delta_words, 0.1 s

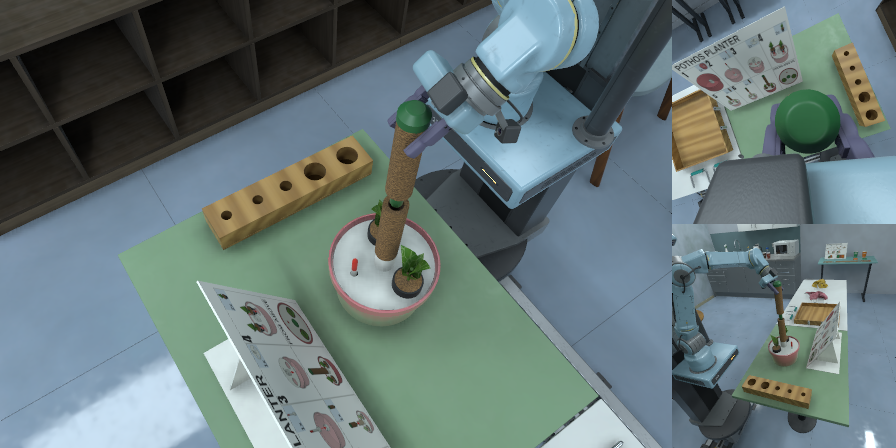R 108 546 437, -66 71 -26, -36 0 93, 39. Camera 1011, 2 86 51, 100 -2 0

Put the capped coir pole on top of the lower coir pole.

R down 16 tipaway 0 close 8
